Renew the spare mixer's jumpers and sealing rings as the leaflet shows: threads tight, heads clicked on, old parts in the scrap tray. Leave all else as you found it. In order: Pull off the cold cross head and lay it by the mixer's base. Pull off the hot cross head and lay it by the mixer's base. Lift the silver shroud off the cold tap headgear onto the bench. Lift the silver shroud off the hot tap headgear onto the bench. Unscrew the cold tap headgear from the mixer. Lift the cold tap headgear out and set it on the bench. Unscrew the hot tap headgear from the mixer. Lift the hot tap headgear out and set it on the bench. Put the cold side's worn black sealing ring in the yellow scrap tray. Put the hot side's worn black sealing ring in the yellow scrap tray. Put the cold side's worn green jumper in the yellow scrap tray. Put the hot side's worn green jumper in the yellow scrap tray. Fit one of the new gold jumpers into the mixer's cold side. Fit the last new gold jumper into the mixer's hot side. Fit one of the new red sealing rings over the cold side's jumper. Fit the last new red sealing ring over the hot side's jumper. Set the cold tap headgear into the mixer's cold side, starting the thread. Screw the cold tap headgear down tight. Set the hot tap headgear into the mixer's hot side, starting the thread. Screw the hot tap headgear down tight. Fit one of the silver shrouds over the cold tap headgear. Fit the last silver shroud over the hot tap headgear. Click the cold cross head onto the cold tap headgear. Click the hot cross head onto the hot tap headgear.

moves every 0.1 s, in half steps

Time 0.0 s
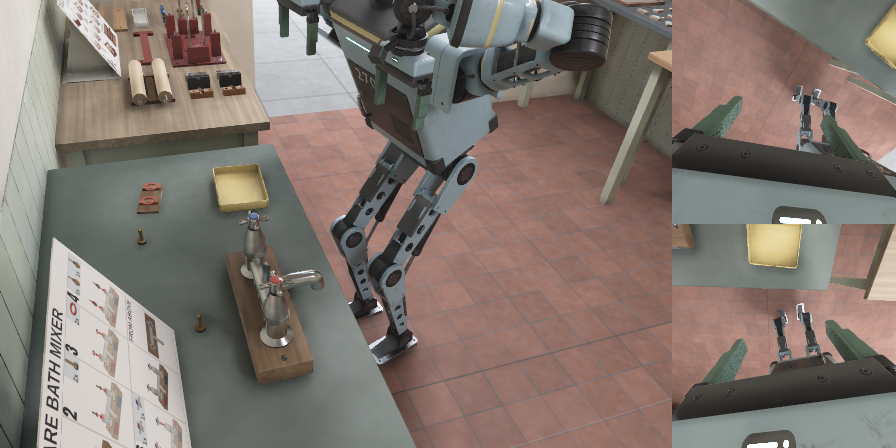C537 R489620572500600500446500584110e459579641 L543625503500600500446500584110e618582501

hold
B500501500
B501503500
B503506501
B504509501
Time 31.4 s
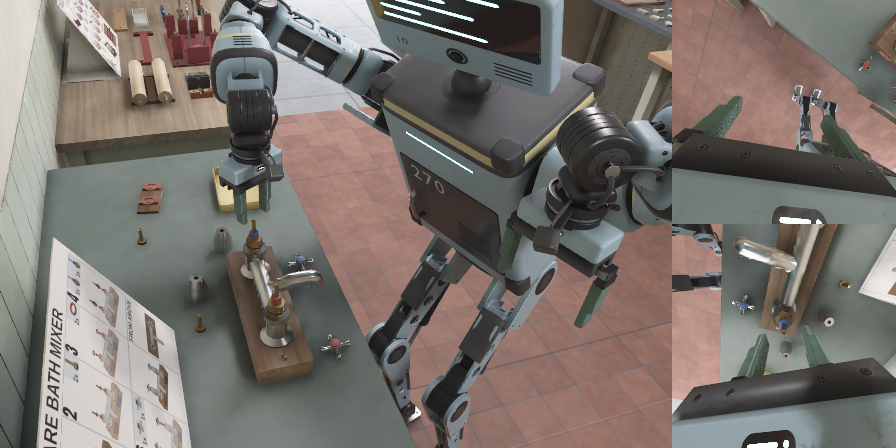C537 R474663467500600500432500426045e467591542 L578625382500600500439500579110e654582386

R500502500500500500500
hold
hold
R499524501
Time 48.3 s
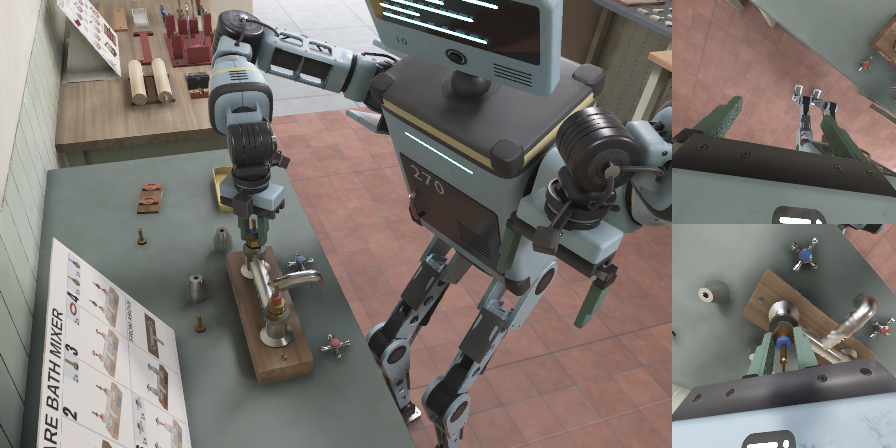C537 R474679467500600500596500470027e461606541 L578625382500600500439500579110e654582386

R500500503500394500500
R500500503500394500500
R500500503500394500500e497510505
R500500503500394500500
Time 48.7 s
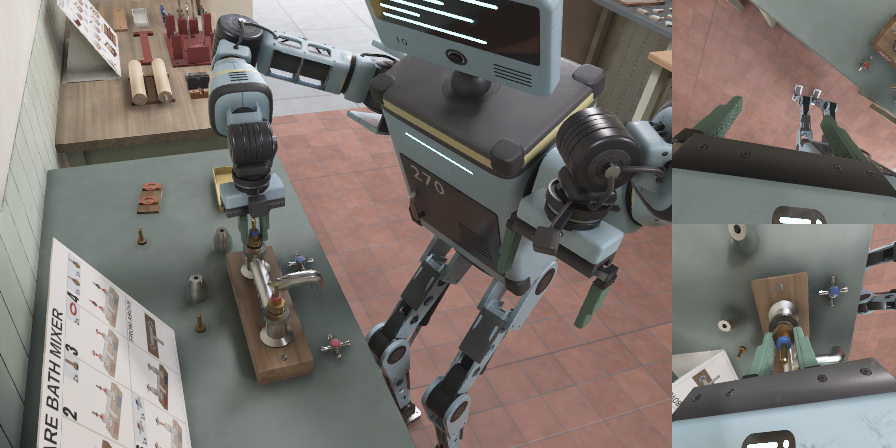C537 R474679467500600500587500549027e460608542 L578625382500600500439500579110e654582386

R499500501500394500500
R499500501500396500500e499506501
R499500501500396500500
R499500501500394500500
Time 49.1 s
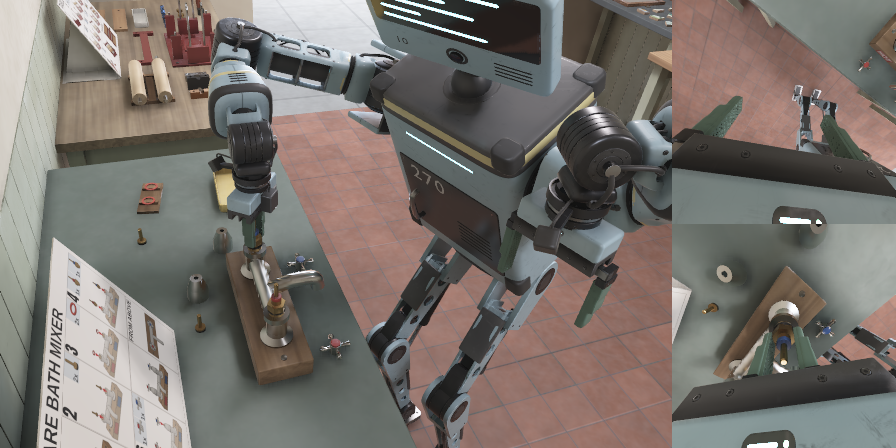C537 R474679468500600500526500597027e460611542 L578625382500600500439500579110e654582386

R499500501500394500500e499508501
R499500501500394500500
R499500501500394500500
R499500501500394500500e499504501
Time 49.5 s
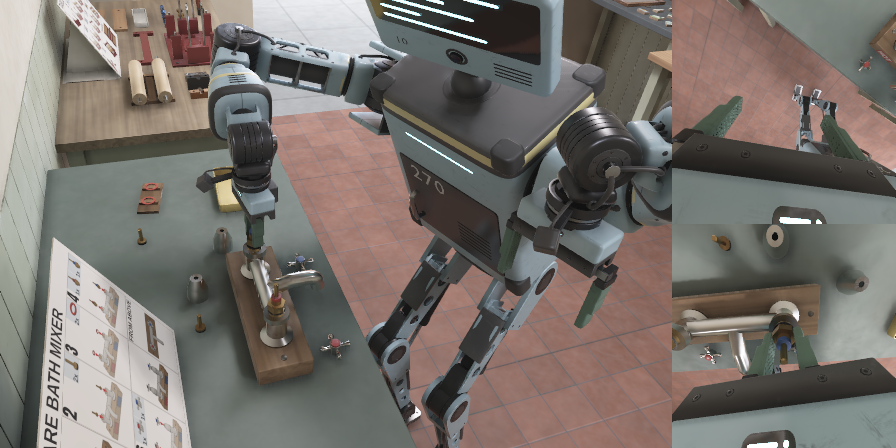C537 R474679468500600500447500585027e459613543 L578625382500600500439500579110e654582386

R499500501500396500500
R497500500500396500500
R497500500500394500500e499506501
R499500501500400500500
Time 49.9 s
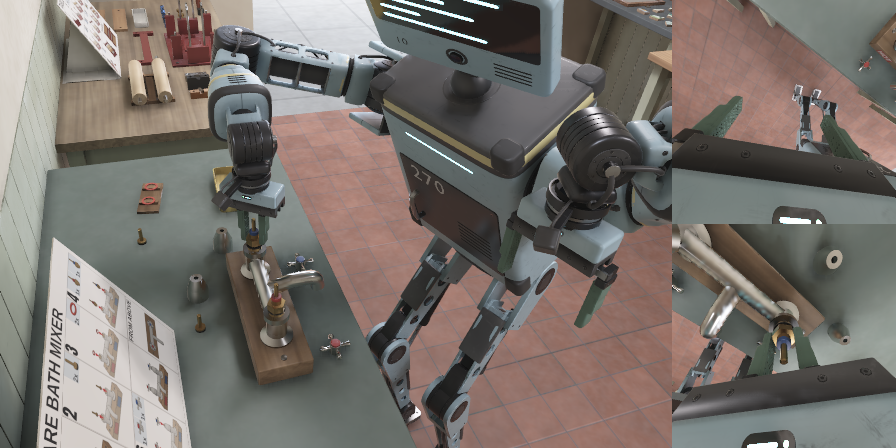C537 R474679468500600500402500522027e459614543 L578625382500600500439500579110e654582386

R499500501500438500500
hold
hold
R500500500500500500500
R500500500500500500513
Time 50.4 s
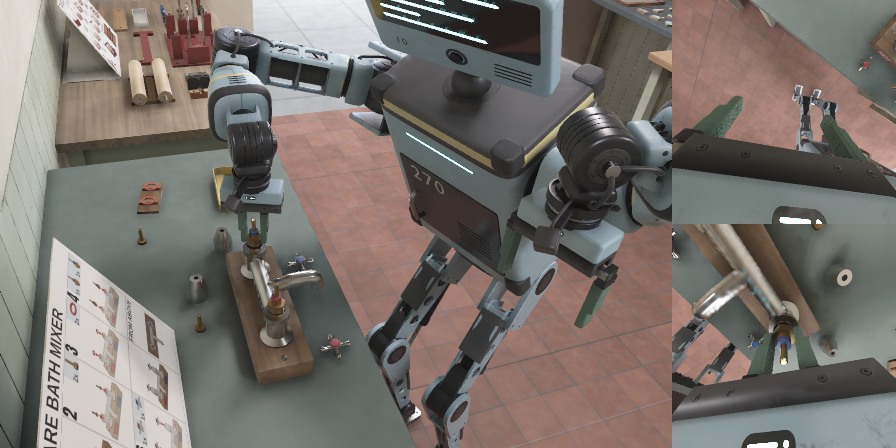C537 R474679468500600500400500504027e459615543 L578625382500600500439500579110e654582386

hold
hold
hold
R500500500500508500500
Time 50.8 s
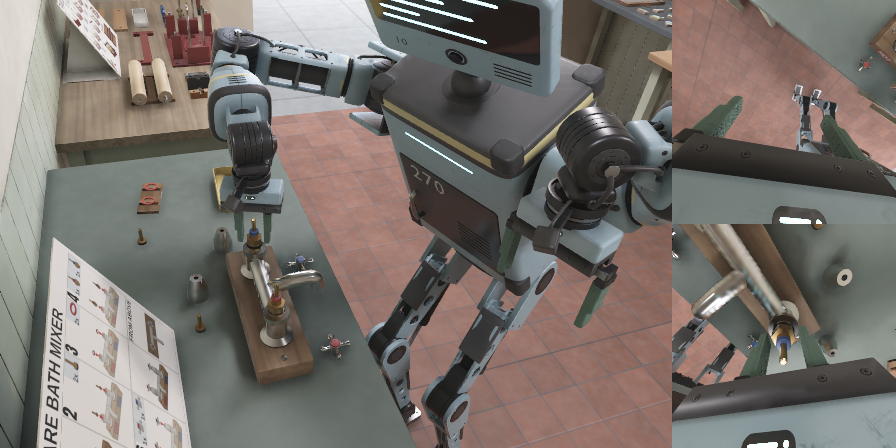C537 R474679468500600500400500505040e459615543 L578625382500600500439500579110e654582386

R500500500500544500500
R500500500500582500500e501492499
R500500500500600500500
R500500500500604500500
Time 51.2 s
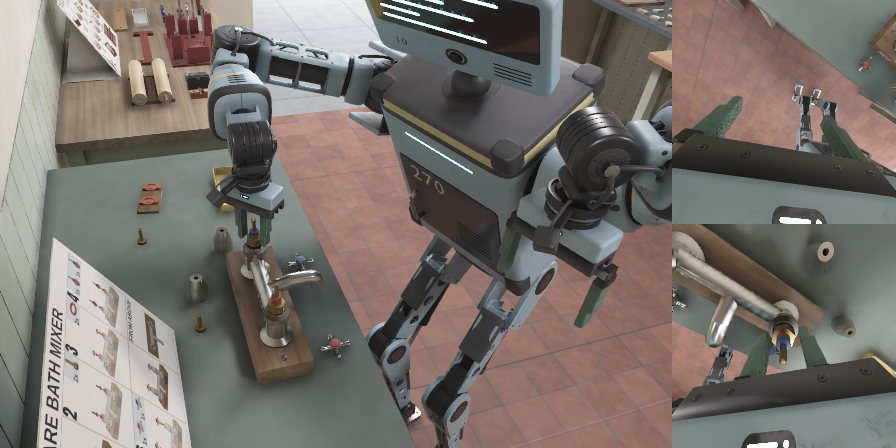C537 R474679468500600500415500553040e459614543 L578625382500600500439500579110e654582386

R500500500500604500500e501490499
R500500500500604500500
R500500500500604500500
R500500500500604500500e501492499
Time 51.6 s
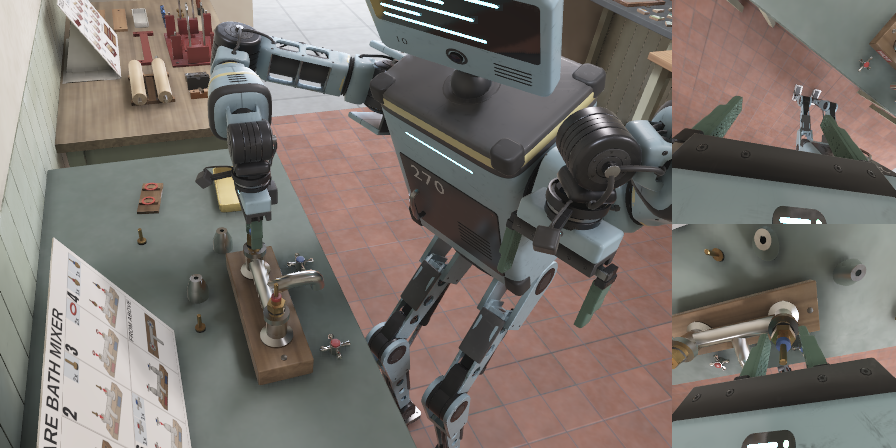C537 R474679468500600500479500598040e459613543 L578625382500600500439500579110e654582386

R500500500499604501500
R500500500499602501500e504486499
R500502500500604500500
R499498499500604500500
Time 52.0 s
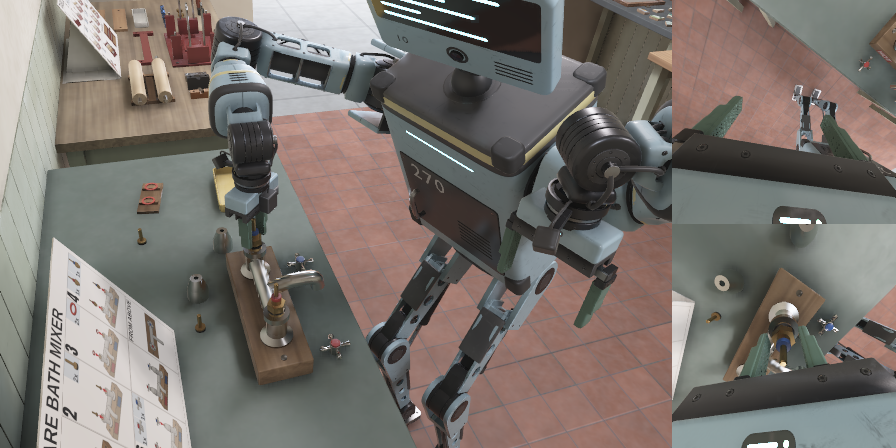C537 R474679468499600500555500584040e460610542 L578625382500600500439500579110e654582386

R500500500500604500500e503490497
R500500500500604500500
R501500501500604500500e504486496
R500498500500604500500
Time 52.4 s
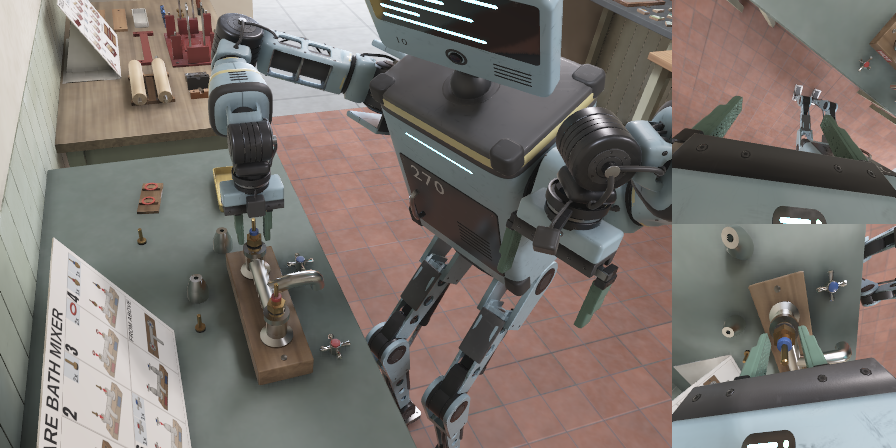C537 R474679468500600500598500520040e460608542 L578625382500600500439500579110e654582386

R501500499500602500500
R500500500500604500500e503490497
R500500500500604500500
R500500500500604500500e504486499
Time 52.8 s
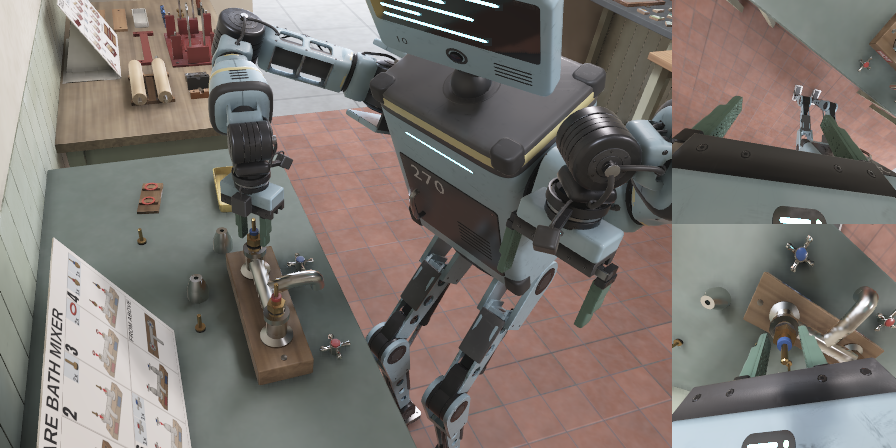C537 R474678468500600500583500445040e461605541 L578625382500600500439500579110e654582386

R500500500500604500500
R500500500500602500500e506482500
R500500500500602500500
R500500500500604500500
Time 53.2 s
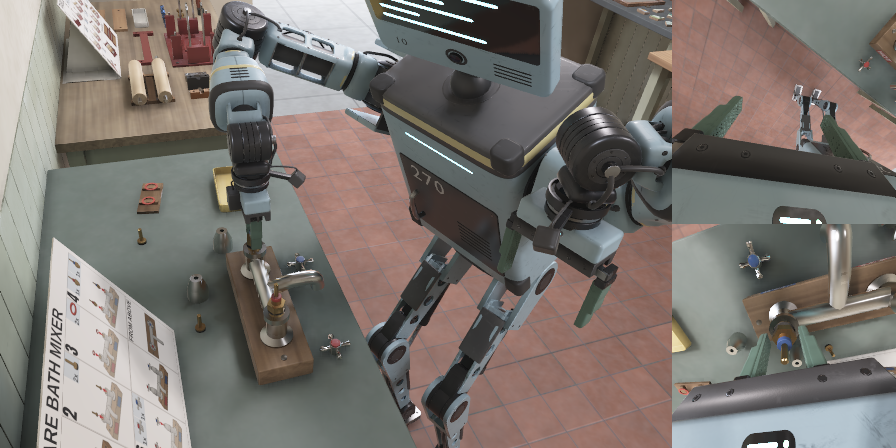C537 R474679468500600500519500402040e462602541 L578625382500600500439500579110e654582386

R500500500500604500500
R501500499500598500500e507482493
R501500499500570500500
R500500500500540500500
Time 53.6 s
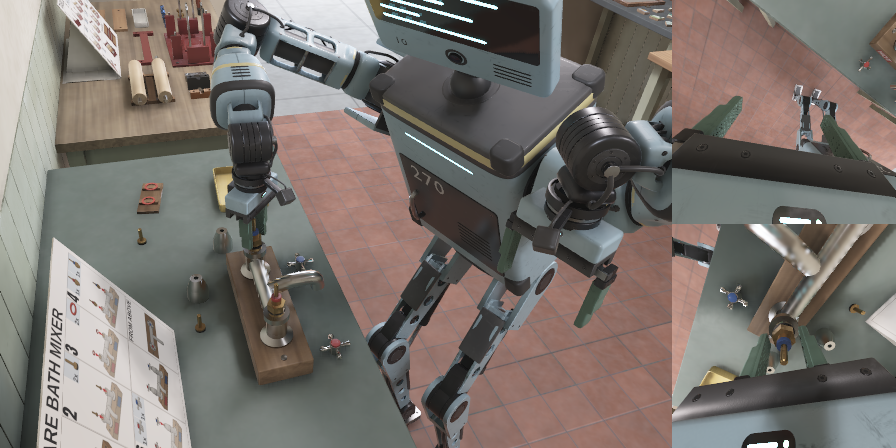C537 R474678467500600500453500412040e463599540 L578625382500600500439500579110e654582386

R500500503501518499500
hold
hold
R501500499500500500460
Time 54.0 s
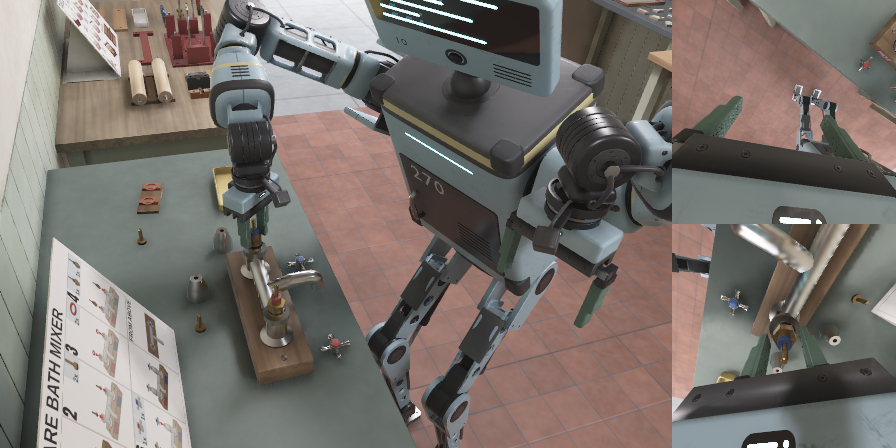C537 R474678468500600500446500416040e463599540 L578625382500600500439500579110e654582386

hold
hold
hold
R500500500500492500500
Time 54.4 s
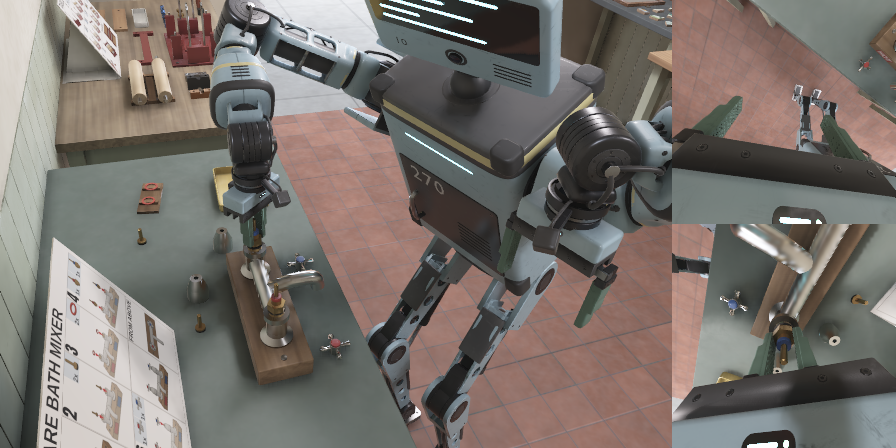C537 R474678468500600500446500416026e463599540 L578625382500600500439500579110e654582386

R500500500500454500500
R500500500500414500500
R500500500500398500500e496510504
R499500501499396501500
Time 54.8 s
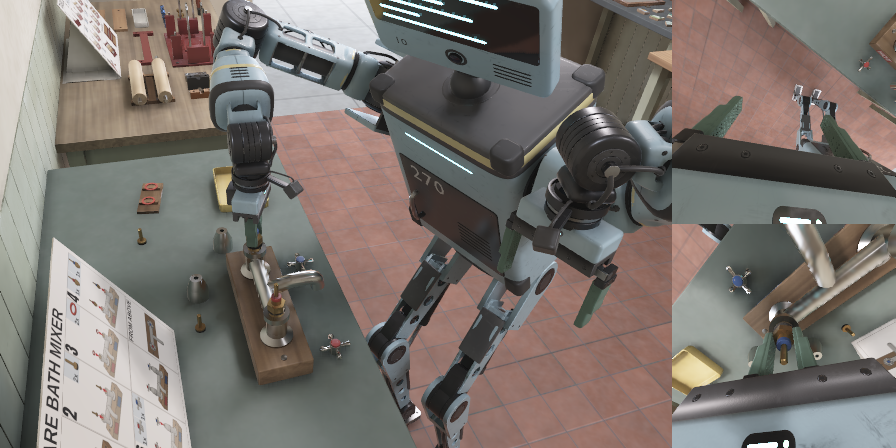C537 R474678468500600500496500400026e463601541 L578625382500600500439500579110e654582386

R500500500499394501500
R500500500500396500500
R500500500500394500500e496512504
R500500500500394500500
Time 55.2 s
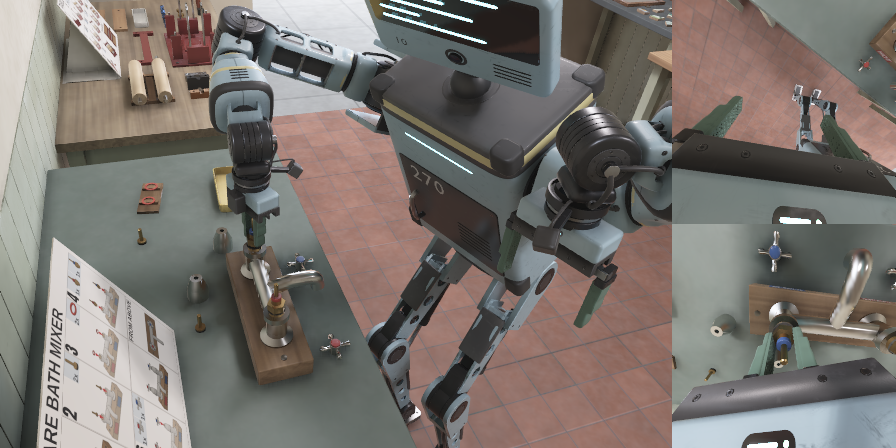C537 R474678468500600500570500428026e461604541 L578625382500600500439500579110e654582386

R500500500500394500500e497508503
R500500500500394500500
R500500500500394500500
R500500500500394500500e497510503
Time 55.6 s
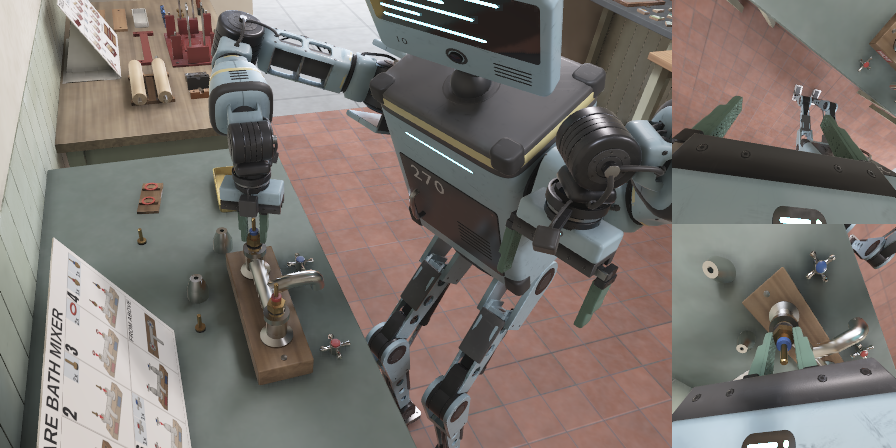C537 R474678468500600500600500500026e460607542 L578625382500600500439500579110e654582386

R500500500500394500500
R500500500500394500500
R500500500500394500500e497510503
R500500500500394500500
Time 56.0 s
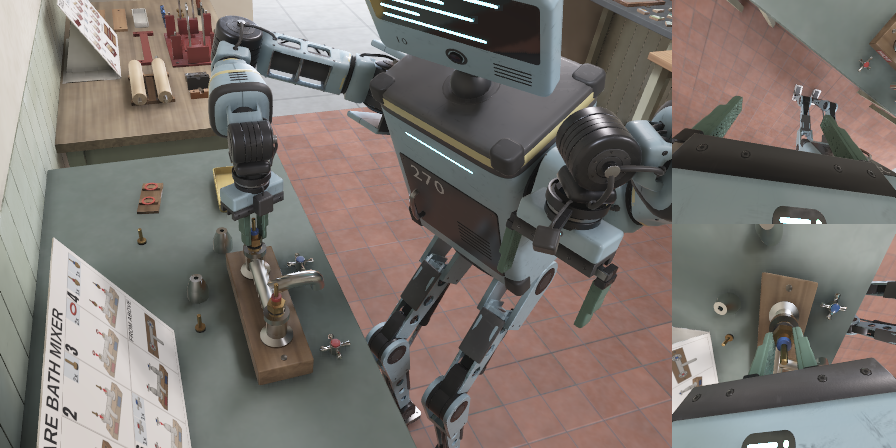C537 R474678468499600500569500572026e460610542 L578625382500600500439500579110e654582386

R500500500500394500500
R500500500500394500500e499508501
R500500500500394500500
R500500500500396500500
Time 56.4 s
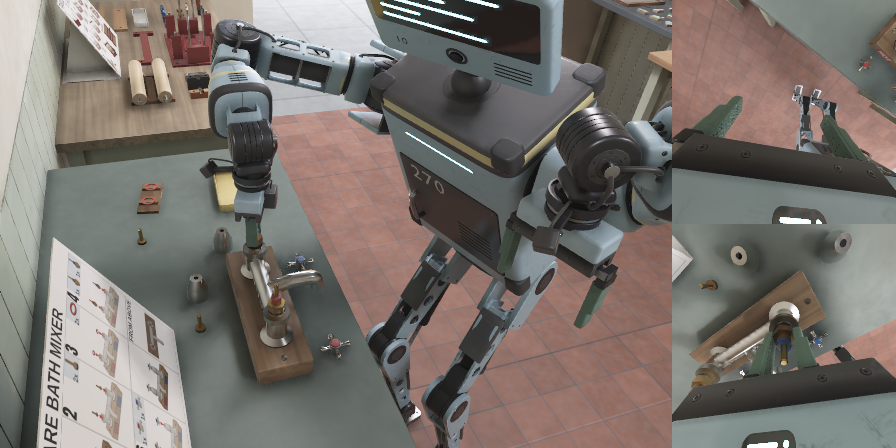C537 R474678468500600500495500600026e459612542 L578625382500600500439500579110e654582386

R500500500500394500500e497506500
R500500500500394500500
R500500500500394500500
R499500501500394500500e499508501
